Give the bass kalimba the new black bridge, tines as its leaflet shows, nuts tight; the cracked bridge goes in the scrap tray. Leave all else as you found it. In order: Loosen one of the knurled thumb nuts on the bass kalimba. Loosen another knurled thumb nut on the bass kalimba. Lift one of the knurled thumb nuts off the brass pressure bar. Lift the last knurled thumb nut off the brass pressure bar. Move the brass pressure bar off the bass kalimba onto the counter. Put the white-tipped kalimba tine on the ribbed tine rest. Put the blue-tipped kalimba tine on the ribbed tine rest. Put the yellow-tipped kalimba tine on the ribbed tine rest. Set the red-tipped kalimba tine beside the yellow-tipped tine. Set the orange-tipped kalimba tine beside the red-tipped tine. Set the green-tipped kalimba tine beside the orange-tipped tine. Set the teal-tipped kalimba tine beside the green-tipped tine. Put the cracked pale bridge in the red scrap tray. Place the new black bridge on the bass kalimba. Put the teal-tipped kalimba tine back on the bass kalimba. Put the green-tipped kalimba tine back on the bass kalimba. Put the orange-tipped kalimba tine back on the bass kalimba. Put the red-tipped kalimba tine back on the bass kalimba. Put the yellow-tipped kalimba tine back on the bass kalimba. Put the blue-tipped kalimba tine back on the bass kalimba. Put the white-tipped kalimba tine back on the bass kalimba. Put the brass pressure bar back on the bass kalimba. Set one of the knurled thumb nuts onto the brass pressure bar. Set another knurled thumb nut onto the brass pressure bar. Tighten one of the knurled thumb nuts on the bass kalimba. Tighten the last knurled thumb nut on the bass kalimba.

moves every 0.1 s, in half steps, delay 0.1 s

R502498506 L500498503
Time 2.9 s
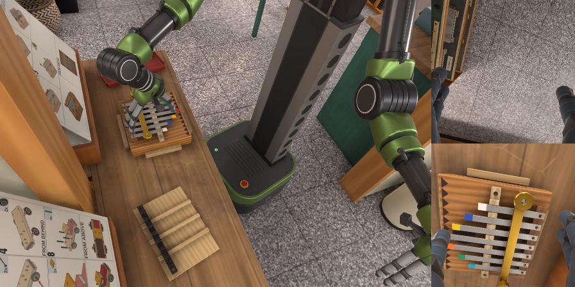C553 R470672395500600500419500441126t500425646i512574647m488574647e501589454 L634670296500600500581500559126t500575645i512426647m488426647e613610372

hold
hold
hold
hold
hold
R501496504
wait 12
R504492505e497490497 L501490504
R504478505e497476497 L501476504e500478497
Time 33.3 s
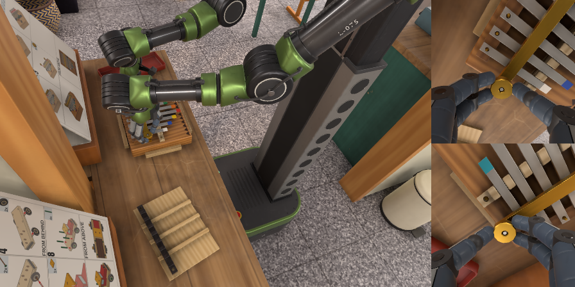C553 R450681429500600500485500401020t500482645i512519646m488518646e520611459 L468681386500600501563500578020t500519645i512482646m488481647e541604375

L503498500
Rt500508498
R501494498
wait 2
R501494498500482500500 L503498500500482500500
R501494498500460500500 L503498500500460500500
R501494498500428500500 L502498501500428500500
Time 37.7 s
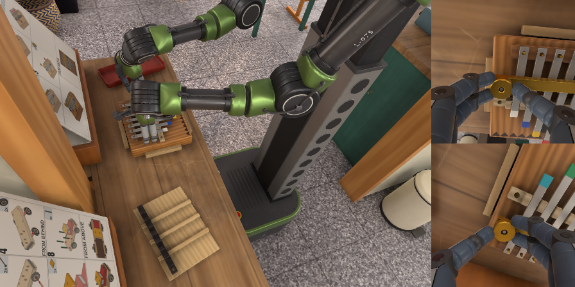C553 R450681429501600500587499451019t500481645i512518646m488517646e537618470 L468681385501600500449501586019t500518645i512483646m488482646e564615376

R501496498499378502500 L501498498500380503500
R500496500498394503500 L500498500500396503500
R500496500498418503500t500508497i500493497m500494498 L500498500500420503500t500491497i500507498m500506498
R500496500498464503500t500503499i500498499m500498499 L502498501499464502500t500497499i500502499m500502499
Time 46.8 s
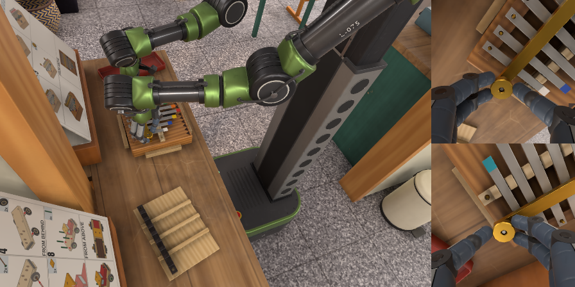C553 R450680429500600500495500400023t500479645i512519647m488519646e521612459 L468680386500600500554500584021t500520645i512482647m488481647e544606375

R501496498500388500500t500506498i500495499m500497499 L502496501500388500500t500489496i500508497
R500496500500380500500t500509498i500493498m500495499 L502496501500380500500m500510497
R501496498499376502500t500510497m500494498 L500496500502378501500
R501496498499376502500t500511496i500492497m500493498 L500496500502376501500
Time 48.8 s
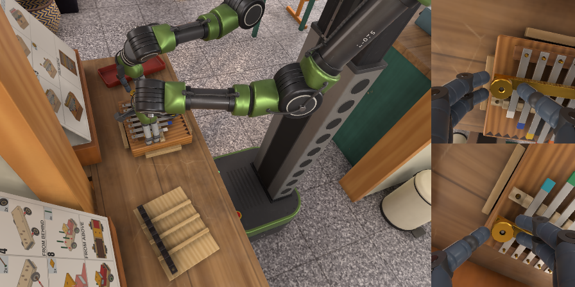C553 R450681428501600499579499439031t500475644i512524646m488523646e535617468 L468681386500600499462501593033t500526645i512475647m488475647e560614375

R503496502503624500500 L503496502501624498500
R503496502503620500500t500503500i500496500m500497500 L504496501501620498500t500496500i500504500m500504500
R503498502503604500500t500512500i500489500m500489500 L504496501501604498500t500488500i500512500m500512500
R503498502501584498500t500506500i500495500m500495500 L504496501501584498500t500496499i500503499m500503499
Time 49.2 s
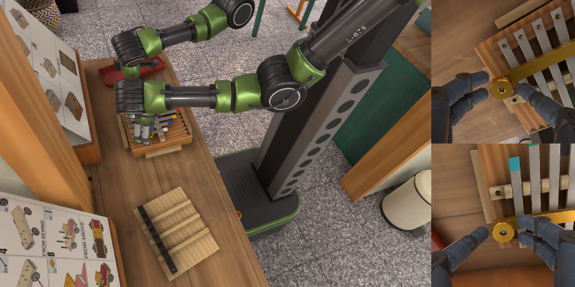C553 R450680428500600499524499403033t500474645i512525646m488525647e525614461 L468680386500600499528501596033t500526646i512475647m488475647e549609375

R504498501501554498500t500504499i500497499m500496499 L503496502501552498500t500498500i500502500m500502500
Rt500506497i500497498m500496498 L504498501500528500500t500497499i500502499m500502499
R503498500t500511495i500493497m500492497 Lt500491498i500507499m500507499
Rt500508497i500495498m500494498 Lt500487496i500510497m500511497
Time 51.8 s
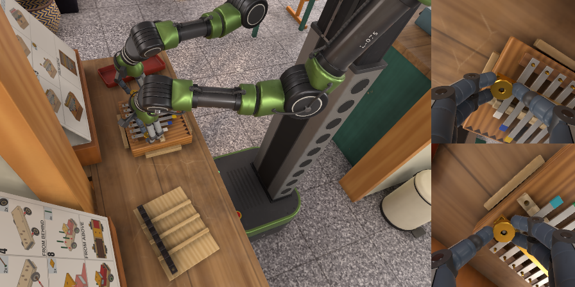C553 R450680428502600500599499484019t500481645i512518646m488517646e539618471 L468680385501600500423501564019t500519645i512484646m488482646e566616376

R501496498498420503500t500509497i500494498m500494498 L500498500500418503500t500490497i500506498m500508498
R501496498498466503500t500503499i500498499m500498499 L502498501500464503500t500497499i500502499m500503499
R501498498499510502500t500499500i500501500m500501500 L502498501500512503500t500501500i500499500m500499500
R503498500500558500500t500497500i500502500m500502500 L502500501499560502500t500502500i500498500m500498500
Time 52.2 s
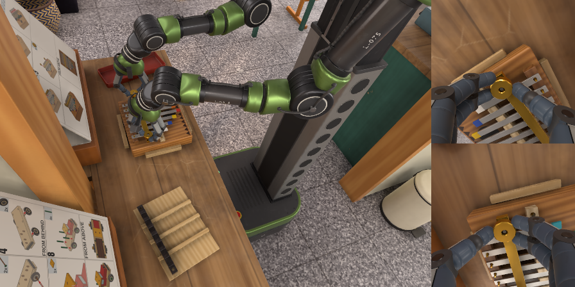C553 R450680428500600500597500522020t500481645i512519646m488518646e542619474 L468680385500600500404500529020t500519645i512483646m488481647e571617378

R502498501500592500500t500496500i500503500m500503500 L503500502500592500500t500503500i500497500m500497500
R502498501502612501500t500496500i500504500m500504500 L502500501500612500500t500504500i500496500m500496500
R500498503502620501500t500495500i500504500m500505500 L503498502502620501500t500506500i500494500m500495500
R500498503502622501500m500505500 L502496501502622501500
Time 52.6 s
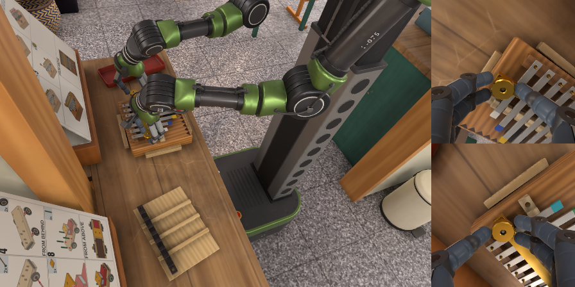C553 R450680428501600499597499477028t500476645i512522646m488521646e540619472 L468681385501600499428501569027t500523645i512479646m488478647e567616377

R500498503502624501500i500502500 L503496502502624501500t500503500
R500498503502624501500t500499501 L502496501502624501500
R502496501503624500500 L503498502503624500500
R502496501503624500500i500501500 L503498502503624500500
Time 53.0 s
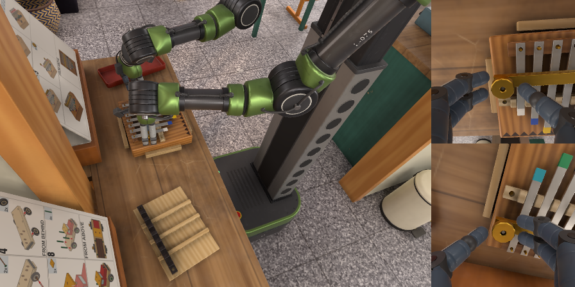C553 R450681429500600499562499421035t500473645i512525646m488525646e533617466 L468681385500600499486501599035t500527645i512475646m488475647e558613375

R503496502503620500500t500504500i500497501m500497501 L504496501501620498500t500496500i500503500m500504500
R503498502503606500500t500512500i500489501m500489501 L504496501501604498500t500488500i500511500m500512500
R503498502501580498500i500489500 L504496501501580498500t500488500m500511500
R503498502501536498500t500504499i500497499m500497499 L503498502501534498500t500496499i500502500m500503499
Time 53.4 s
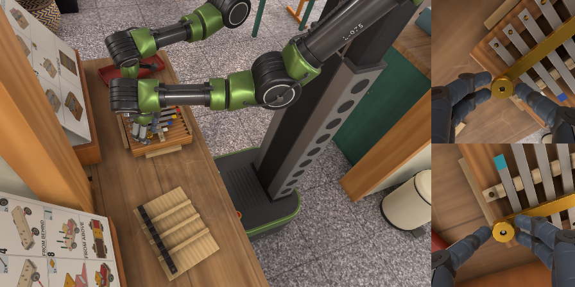C553 R450680429499600500504500400024t500479646i512520647m488520647e523613460 L469681385500600500546500589023t500521646i512480646m488481647e547608375

R503498500501488498500t500506497i500497498m500498498 L502498501500488500500t500494497i500505498m500504498
R503498500500442500500t500511495i500493497m500495497 L502498501500442500500t500489494i500509496m500508496
R501496498500408500500t500512495i500491497m500492497 L500498500500408500500t500493497i500507498m500506498
R501496498500388500500t500513495i500490496m500491497 L500496500500388500500t500493498i500507498m500507498
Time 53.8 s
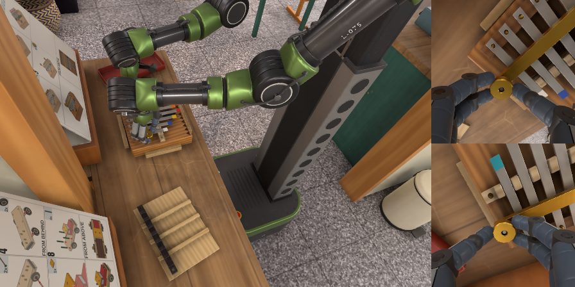C553 R450681429500600500516500401020t500481645i512518646m488518646e524613460 L468681386500600500535500594019t500519644i512482646m488482646e547608375

R501496498500378500500i500490497 L500496500500380500500t500492498
R501496498499376502500 L500496500502378501500
R501496498499374502500 L501496498502376501500t500491497
R501496498500374503500 L501496498500376503500
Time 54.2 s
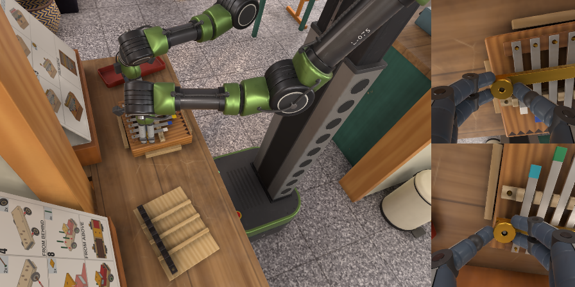C553 R450681429501600500567499425019t500481645i512518646m488517646e531616465 L468681386501600500479501598019t500519645i512482646m488483646e556612375

R501496498500374503500 L501496498500376503500t500490497
R501496498499376504500 L501496498500378503500t500489496i500507498m500508498
R501496498498378503500 L501496498500380503500t500488495i500509497m500509497
R501496498498394503500 L501496498500396503500
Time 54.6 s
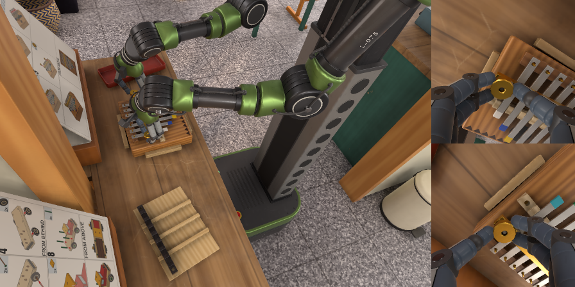C553 R450681428501600500600499491019t500481645i512518646m488517646e540619472 L468681385501600500418501557019t500519645i512483646m488483646e568617377

R501496498498418503500t500509497i500493498m500494498 L501496498500420503500t500491497i500506498m500506498
R501496498499464504500t500503499i500498499m500498499 L501496498499466502500t500497499i500502499m500502499
R500496500500510503500t500499500i500501500m500501500 L503496500499512502500t500501500i500499500m500499500
R502496501499558502500t500498500i500502500m500502500 L503498500499558502500t500502500i500498500m500498500
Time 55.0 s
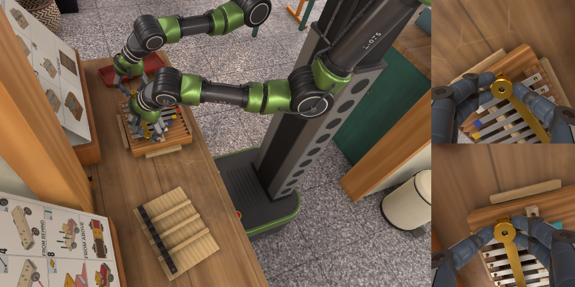C553 R450681428500600500598500521021t500481645i512519647m488518646e542619474 L468681385500600500405500531021t500520645i512481646m488482647e571617378

R502496501500592500500t500497500i500503500m500503500 L503498500500590500500t500503500i500497500m500497500
R502498501500612500500t500496500i500504500m500504500 L503500500500610500500t500504500i500496500m500496500
R502498501502620501500t500494500i500505500m500505500 L503498502500620500500t500506500i500495500m500494500
R500498500502622501500t500495500 L503498502502624501500i500496500
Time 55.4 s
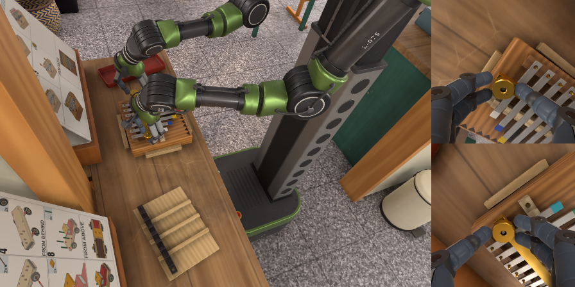C553 R450680428501600500597499476028t500477645i512522647m488522646e540619472 L468681385501600499427501568028t500524645i512478646m488479647e568616377

R499496502502624501500t500497500 L502496504502624501500t500502500
R500496503502624501500 L502498501503624500500i500498500
R502496501502624501500 L502498501503624500500m500499500
R503498502502624501500m500501500 L502498501501624498500
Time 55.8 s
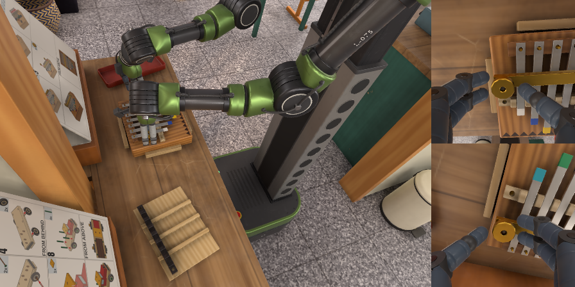C553 R450680429500600499555499416035t500473645i512525647m488525646e530616464 L468681385500600499494501600035t500527645i512475646m488475647e555612375

R504498501503620500500t500504500i500495500m500497500 L503496502501620498500t500497500i500504500m500504500
R503498502503604500500t500511500i500488500m500489500 L504496501501604498500t500489500i500511500m500512500
R503496502501580498500t500511500i500489500 L506496502501580498500t500489500i500511500
R503498502501534498500t500502500i500498499m500499500 L504496501501536498500t500499500i500501500m500501500
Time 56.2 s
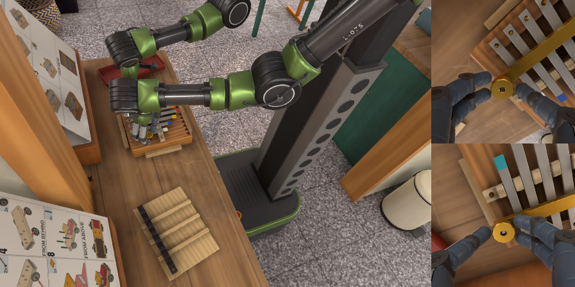C553 R450680429499600500504500400023t500479645i512519647m488520646e523613460 L468681385500600500546500589023t500521645i512480646m488481647e547607375

R503498500501488498500t500504498i500496498m500498499 L503498502501490498500t500496498i500503498m500503498
R503498500500442500500t500509495i500492496m500494497 L502498501500442500500t500491496i500507497m500507497
R501498498500408500500t500512495i500490496m500492497 L502498501500408500500t500488496i500510497m500510497
R500496500500388500500i500489497m500492498 L502496501500388500500m500509497
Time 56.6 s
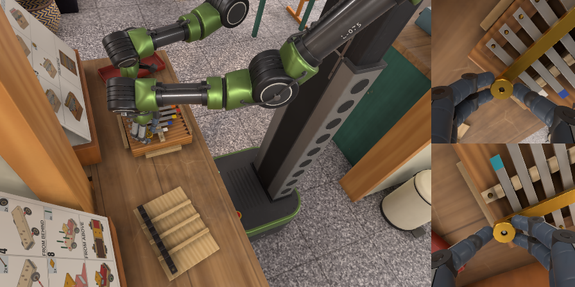C553 R450681429500600500510500400020t500481644i512518646m488517646e522612459 L468681385500600500542500591020t500519644i512482646m488482646e545607375

R500496500500380500500m500493498 L502496501500380500500t500489496m500509497
R500496500499376502500 L500496500500376500500i500509497
R501496498499376502500 L500498500502376501500
R501496498500374503500 L500498500500376503500
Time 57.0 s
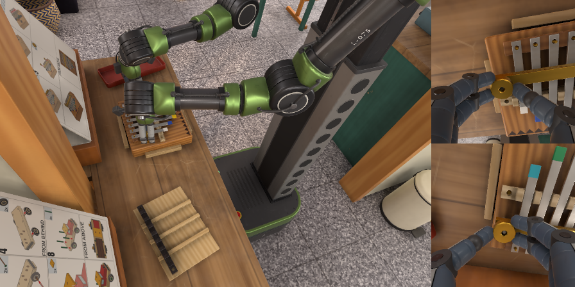C553 R450681429501600500567499425019t500481644i512518647m488517646e531616465 L468681386501600500479501598019t500519644i512482646m488483646e556612375

R501496498500376503500 L501498498500376503500
R501496498499376504500 L501496498500376503500
R501496498498378503500 L501496498500380503500
R500496500498394503500 L501496498500396503500
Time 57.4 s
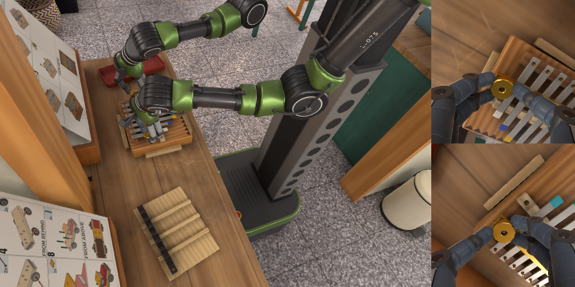C553 R450681428502600500599499483019t500481644i512517647m488517646e539618471 L468681385501600500423501563019t500519644i512482646m488483646e566616376

R500496500498416503500 L501496498498416503500
R500496500499446504500 L501496498498446503500
hold
R500496500499488502500
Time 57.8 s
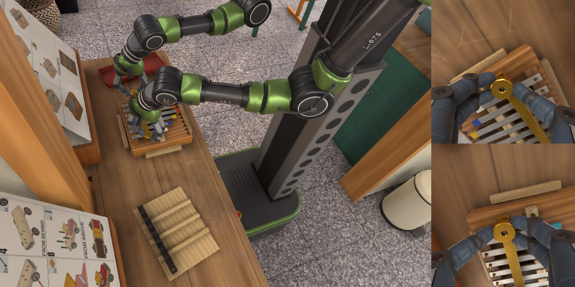C553 R450681428500600500596499527019t500481644i512518647m488517646e542619475 L468681385500600500403500524019t500519644i512482646m488483646e571617378

Rt500509497i500490496m500494498
Rt500511497i500489496m500493498
L501498498500500500500
hold
hold
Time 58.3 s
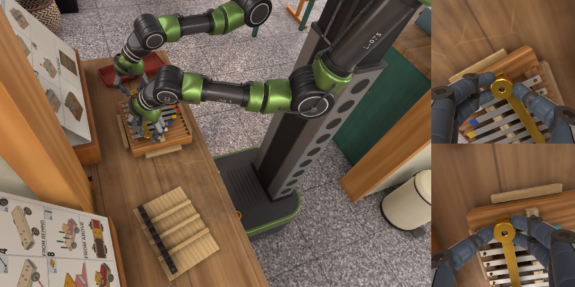C553 R450680428500600500596500530019t500482645i512518647m488517646e543619475 L468681385500600500402500522019t500519644i512482646m488483646e572617378

R500496500500518500500t500508497i500492497m500494498 L501496498500520500500t500492497i500506498m500506498
R500496500500540500500t500503499i500497499m500498499 L503498500500540500500t500497499i500502499m500502499
R502498501500572500500t500499500i500501500m500501500 L503498500500572500500t500501500i500499500m500499500
R502498501502596501500t500498500i500502500m500502500 L503498500500596500500t500502500i500498500m500498500
R503498500502612501500t500497500i500503500m500503500 L503498500500614500500t500503500i500497500m500496500
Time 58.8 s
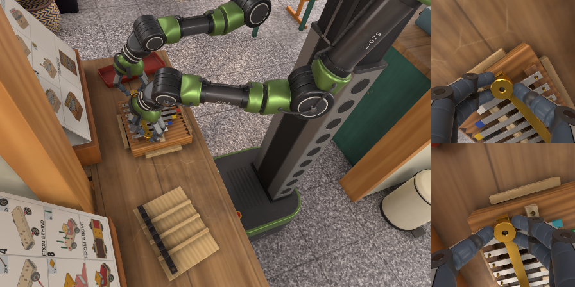C553 R450680428501600500600499507022t500480645i512519647m488519646e541619473 L468681385500600500410500543021t500521645i512481646m488482646e569617377

R503498500502620501500t500496500i500504500m500504500 L502498501502622501500t500504500i500496500m500496500
R502498501500624503500t500494500i500506500m500505500 L502498501502624501500t500505500i500495500m500494500
R502498501502624501500i500504500m500504500 L502496504502624501500m500495500
R502498501502624501500t500498500m500503500 L502496501503624500500i500497500
